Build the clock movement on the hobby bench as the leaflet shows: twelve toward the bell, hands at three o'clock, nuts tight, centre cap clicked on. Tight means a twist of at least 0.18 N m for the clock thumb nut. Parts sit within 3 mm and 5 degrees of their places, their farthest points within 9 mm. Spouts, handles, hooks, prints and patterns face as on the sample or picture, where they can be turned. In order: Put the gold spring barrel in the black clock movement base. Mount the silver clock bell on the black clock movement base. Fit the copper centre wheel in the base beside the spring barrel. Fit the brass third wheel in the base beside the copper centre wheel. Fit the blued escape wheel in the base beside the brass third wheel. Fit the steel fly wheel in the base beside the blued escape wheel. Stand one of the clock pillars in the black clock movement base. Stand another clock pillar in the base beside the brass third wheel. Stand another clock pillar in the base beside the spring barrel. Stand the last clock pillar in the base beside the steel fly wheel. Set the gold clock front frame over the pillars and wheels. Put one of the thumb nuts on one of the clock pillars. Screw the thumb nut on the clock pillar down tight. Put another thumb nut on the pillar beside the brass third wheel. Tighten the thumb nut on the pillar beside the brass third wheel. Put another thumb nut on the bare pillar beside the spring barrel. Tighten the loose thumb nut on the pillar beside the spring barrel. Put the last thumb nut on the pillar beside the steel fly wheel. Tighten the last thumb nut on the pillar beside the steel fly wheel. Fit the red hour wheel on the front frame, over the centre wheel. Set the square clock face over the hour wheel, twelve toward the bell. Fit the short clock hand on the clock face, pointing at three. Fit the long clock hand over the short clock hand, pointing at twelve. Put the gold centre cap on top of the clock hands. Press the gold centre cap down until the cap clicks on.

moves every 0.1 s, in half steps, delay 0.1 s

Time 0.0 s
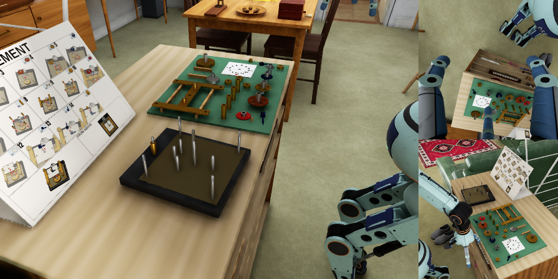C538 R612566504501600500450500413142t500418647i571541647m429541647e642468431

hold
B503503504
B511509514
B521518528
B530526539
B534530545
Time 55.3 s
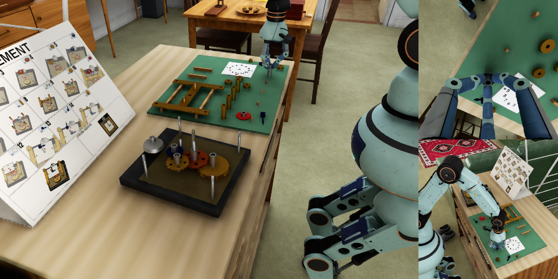C538 R554613503500600499402500521015t500485646i514508647m486507646e586485456

R495468489i490494494
R484460471500496500500m511495494
R466462447500488500500t500507497i489493494m512495494
R448472419500482500500
R435480399499478499500
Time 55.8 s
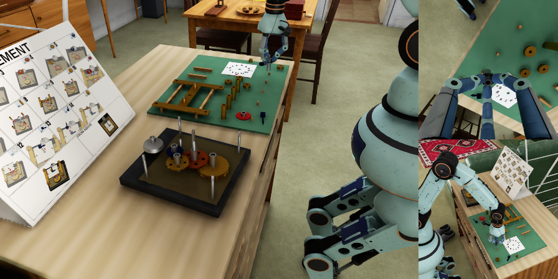C538 R549604495500600499401500515015t500486646i513509647m485506646e588480446

R431486392499474499500
R431488389499470501500
R429488388499466501500
R428490386499466501500
R428490389499466501500
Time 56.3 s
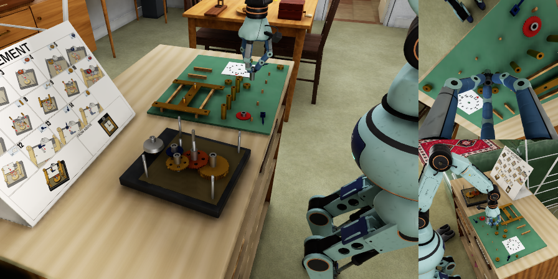C538 R531600465501600500401501488015t500486646i513509647m485506646e585478434

R429490388499464501500
R431488389499462501500
R429488388499462501500
R428490389499464501500
R428490389499466501500
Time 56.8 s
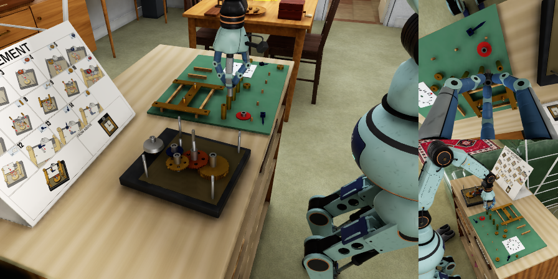C538 R512597435501600501410501456015t500486646i513509647m485506646e577481425

R429490388497466500500
R429490388497468500500
R429490391499472501500
R435492396499476501500
R442494407499480501500
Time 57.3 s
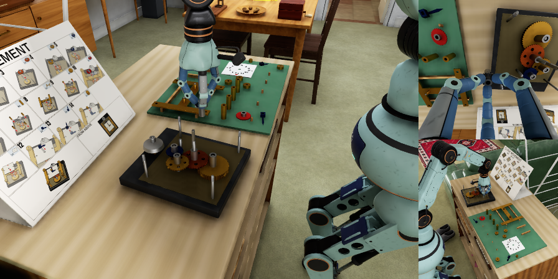C538 R492594405501600500427501432015t500486646i513509647m485506646e565489414

R455500430499486501500
R473510460499492501500
R488512481
R495508491
hold
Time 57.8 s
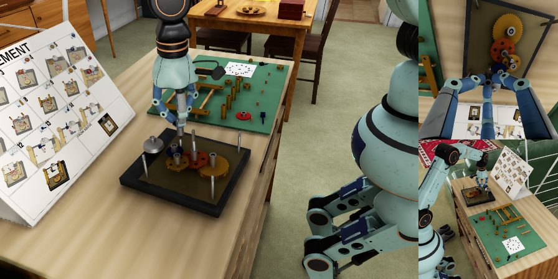C538 R484596392501600500433500426015t500486646i513509647m485506646e560494409

hold
R500500500
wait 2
R501506501500500503500
R501512501498500504500
R500514500
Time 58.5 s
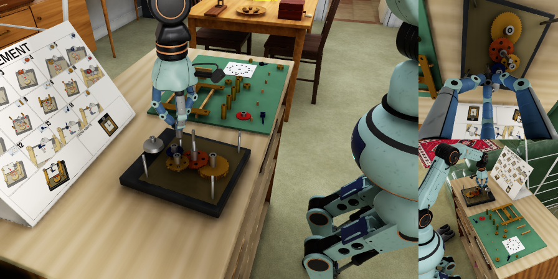C538 R484597392499600500433499426015t500486646i513509647m485506646e560494409

R501514499
R500516500
R500520500
R500530500
R500540500
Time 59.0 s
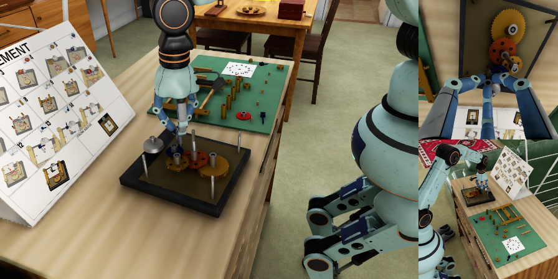C538 R484602391498600499433498426015t500486646i513509647m485506646e558496408

R500534500
R500522500
hold
R501504501
R500502500
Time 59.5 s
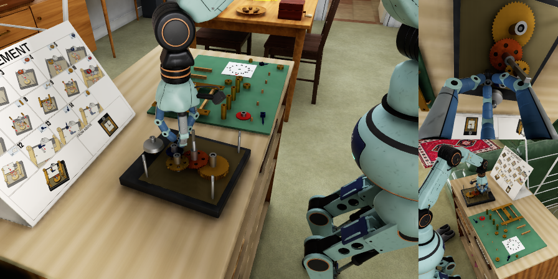C538 R484608391498600499433498426015t500486646i513509647m485506646e556498408

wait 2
Rt500504498i493495496m508497496
Rt500498500i500499499m502501499
Rt500494501i504502500m497504500
Rt500493501i505502500m496504500
Rt500493501
hold
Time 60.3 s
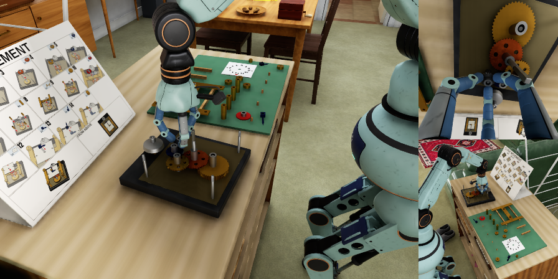C538 R484609391498600499433498426025t500479647i517510646m482510646e556499408

Rt500499500
R500498500t500501500
R500486500
R501472504
R515466522500504500500
R529464545500510500500
